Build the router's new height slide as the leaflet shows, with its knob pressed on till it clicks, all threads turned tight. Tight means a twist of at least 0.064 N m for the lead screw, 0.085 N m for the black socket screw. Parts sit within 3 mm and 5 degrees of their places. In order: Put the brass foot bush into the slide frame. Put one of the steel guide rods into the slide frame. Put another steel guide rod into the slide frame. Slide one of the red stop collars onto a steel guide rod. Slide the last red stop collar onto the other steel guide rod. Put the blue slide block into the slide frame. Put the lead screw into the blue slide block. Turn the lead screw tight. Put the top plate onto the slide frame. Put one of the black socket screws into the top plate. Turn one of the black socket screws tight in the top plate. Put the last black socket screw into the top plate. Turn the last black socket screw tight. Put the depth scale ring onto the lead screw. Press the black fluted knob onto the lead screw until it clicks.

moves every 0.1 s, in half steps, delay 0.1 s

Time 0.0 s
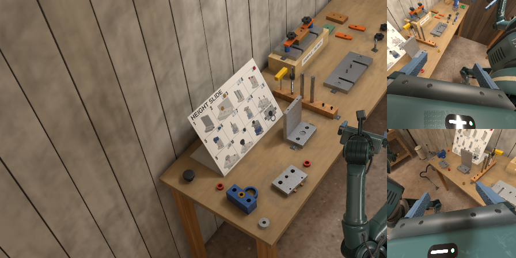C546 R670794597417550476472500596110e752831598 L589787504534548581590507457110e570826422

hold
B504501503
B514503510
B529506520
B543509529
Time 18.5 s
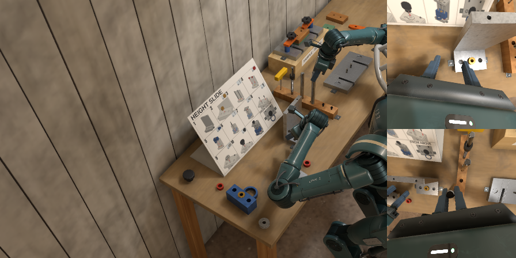C546 R571834621469595511536501593015e649814648 L541862572465582545579500561052e523841487

R460508387500466500500 L415486457503462503500
R453514391500466500500 L409492457503462503500
R446520399500466500500 L402494457503460505500
R449522417500472500500 L399498456503460505500
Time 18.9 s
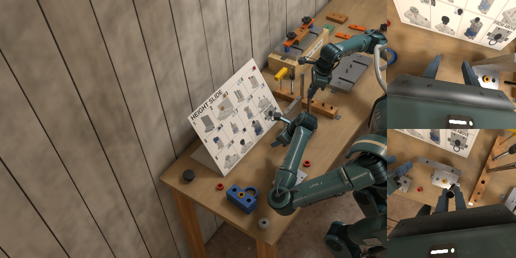C546 R562837598468595504512500599015e633813643 L523860563453580536560500580052e522839478

R458520441500480500500 L399502456501460504500
R473512464500488500500 L401506456501462504500e499486468
R486506483 L406508458501462504500e500488475
R495500494499498502500 L413512458503462505500
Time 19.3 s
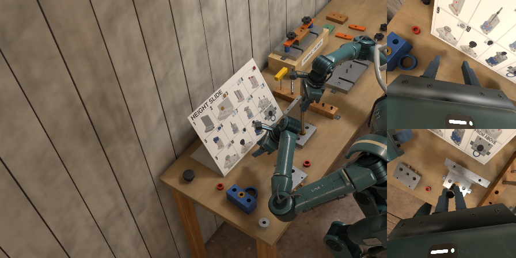C546 R554840587468595500499500600015e622815636 L505860555443579523538500593052e522836471

R500500500 L418516460503460505500
L426520462501460504500
L432522462499462504500
L442524465499462504500e498498508
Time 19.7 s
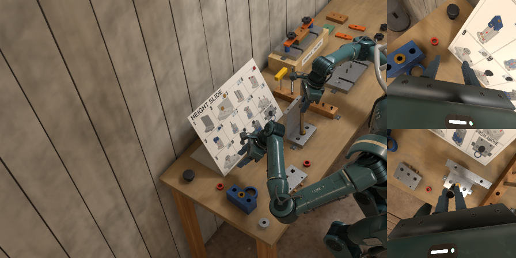C546 R554841586467594499499500600015e621815636 L486864545436577504507500600052e522836469

L448524465500462506500e493486510
L456524467500462506500e490478512
L462526469499462504500e491482516
L470524474499468504500e494490519
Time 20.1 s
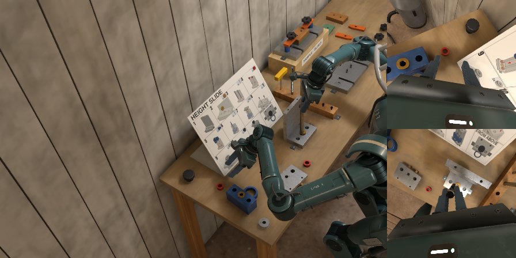C546 R554841586467595500499500600015e621815636 L475869538434574486479500598052e521834470

R500498500 L481520481499476502500e495492515
L489512488499486502500e497494510
Le496492505
L498500499500498500500
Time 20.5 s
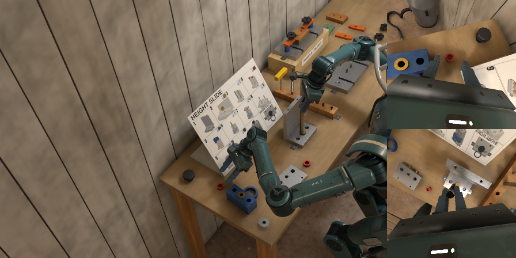C546 R554841586467595500499500600015e621815636 L471873534436573476464500593052e520832474

hold
hold
hold
R499500497
R495502496
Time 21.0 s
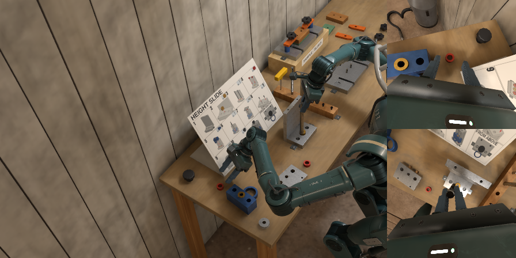C546 R554841586467595500499500600015e621815636 L471873534437573475464500593052e520831474

R494502494
R492502493
R492502493
R492504493
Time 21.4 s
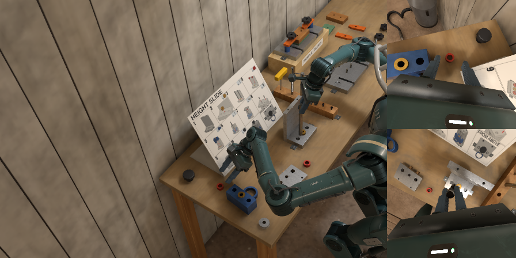C546 R553841585467595500499500600015e620815635 L471873534437573476464500593052e520831474

R492504493
R492504493
R492502493498500499500
R494504494
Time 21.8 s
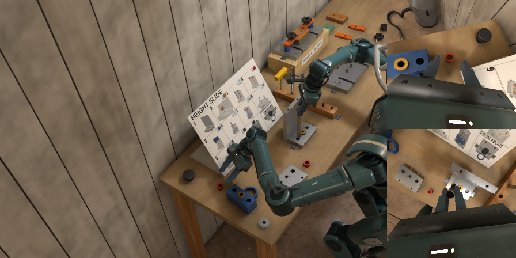C546 R551842584467595500499500600015e618816634 L471873534437573476464500593052e520831474

R497506497
R500510500
R502510501
R500510500
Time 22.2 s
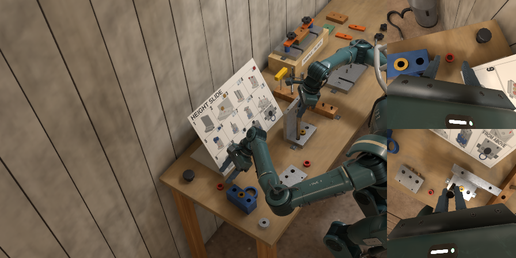C546 R550844583468595499499501600015e618816633 L471873534437573476464500593052e520831474

R500510500
R500512500
R503512499
R501510498
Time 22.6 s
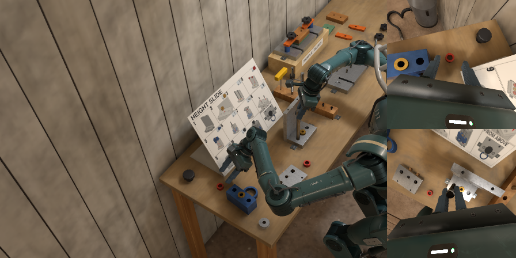C546 R550847583468595499499501600015e618818634 L471873534437573476464500593052e520831474

R501510498
R500510500
R500510500500500500512
hold
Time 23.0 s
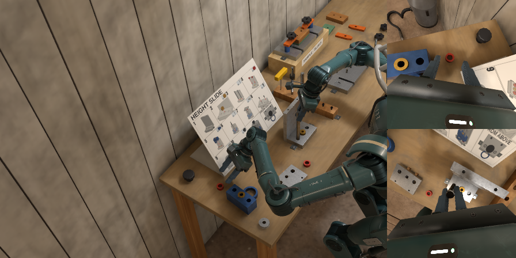C546 R550849583468595499499500600015e619819634 L471873534437573476464500593052e520831474

hold
hold
R502500501
hold
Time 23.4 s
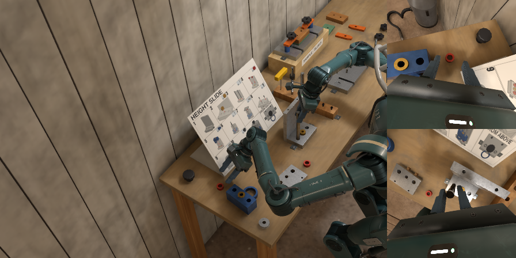C546 R550850583467595499499500600027e619819634 L471873534437573476464500593052e520831474

hold
hold
hold
R504484499500500500509
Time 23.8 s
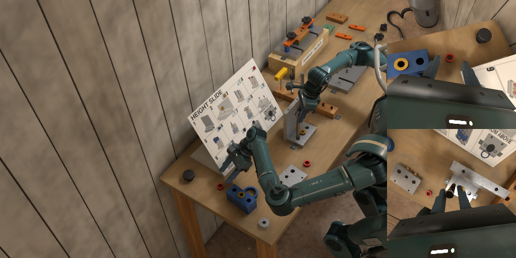C546 R550850583468595499499500600027e619820634 L471873534437573476464500593052e520831474

R511466499
R518448502
R523440507500500500506
R527446536500508500500
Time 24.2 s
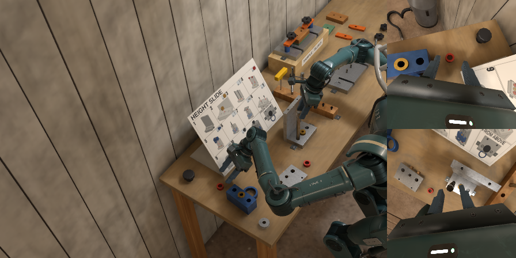C546 R552844583467595499499500600036e619816634 L471873534437573476464500593052e520831474

R529458568500516500500
R530474591500522500500
R530484599500526500500
R526490603500528500500
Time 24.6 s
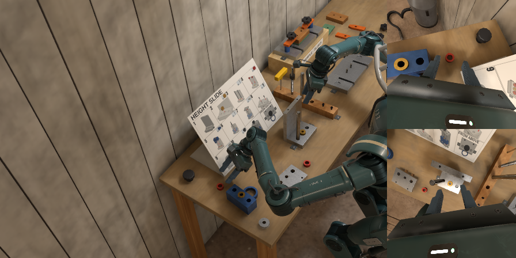C546 R559834598467594503511501599042e627812640 L471873534437573476464500593052e520831474

R524494604500530500500
R524496604502530501500
R522498603502530501500
R521502601502530501500
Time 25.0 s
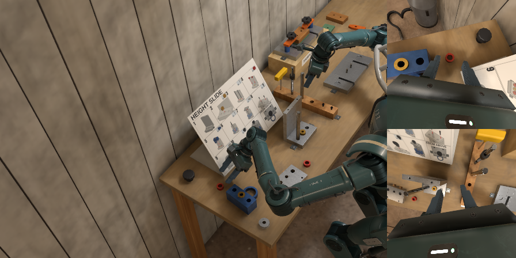C546 R563833616468594509529501596042e640812646 L471873534437573476464500593052e520831474

R515508591501528498500
R509514570501520498500
R503518545502512501500
R499514523
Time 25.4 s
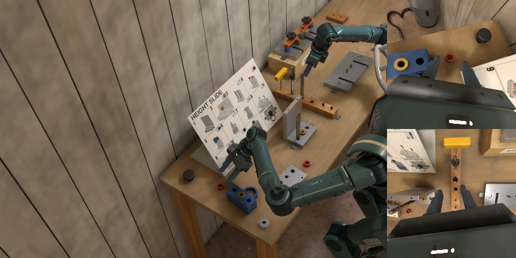C546 R567835636471594515547500588042e648813648 L471873534437573476464500593052e520831474

R500506508
R499500502500500500500
hold
hold
hold
